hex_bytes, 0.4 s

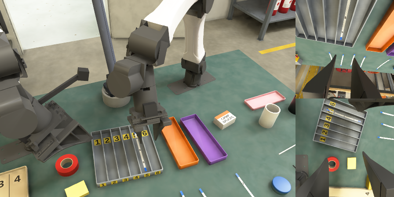R -153 449 385, 40 91 9, 65 -21 -73, 75. L 6 511 414, 15 87 -47, 96 -2 26, 37. Camera 609, 1 67 74, 100 -1 0

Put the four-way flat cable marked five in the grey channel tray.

80080080080080080000086A90F5F27FB80E807676
